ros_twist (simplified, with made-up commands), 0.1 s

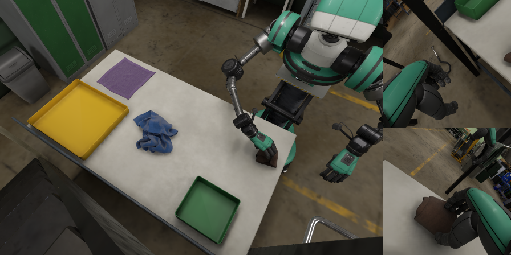R 504 42 52, -3 27 -96, -9 96 27, 53, tips 15 13 124, 21 80 125, 4 81 125, -13 81 121, -27 84 110. L 480 295 150, -2 -1 -100, -100 0 2, 41, tips 15 -19 124, 21 -75 125, 4 -74 125, -13 -75 122, -28 -77 109. Base. Camera 1090 26 1044, -40 -30 -86, -62 79 1

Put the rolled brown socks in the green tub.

right_twist: {linear: {x: -0.003, y: 0.003, z: -0.066}, angular: {x: 0.00, y: 0.00, z: -0.03}}
right_gripper: {position: 0.054}
right_thumb: {thumb_x: 0.000, thumb_y: 0.000, thumb_z: 0.000}
right_index: {index_x: 0.000, index_y: 0.000, index_z: 0.000}
right_middle: {middle_x: 0.000, middle_y: 0.000, middle_z: 0.000}
right_ring: {ring_x: 0.000, ring_y: 0.000, ring_z: 0.000}
right_little: {little_x: 0.000, little_y: 0.000, little_z: 0.000}
left_twist: {linear: {x: 0.000, y: 0.000, z: 0.000}, angular: {x: 0.00, y: 0.00, z: 0.00}}
left_gripper: {position: 0.040}
left_thumb: {thumb_x: 0.000, thumb_y: 0.000, thumb_z: 0.000}
left_index: {index_x: 0.000, index_y: 0.000, index_z: 0.000}
left_middle: {middle_x: 0.000, middle_y: 0.000, middle_z: 0.000}
left_ring: {ring_x: 0.000, ring_y: 0.000, ring_z: 0.000}
left_little: {little_x: 0.000, little_y: 0.000, little_z: 0.000}
cmd_vel: {linear: {x: 0.000, y: 0.000}, angular: {z: 0.00}}
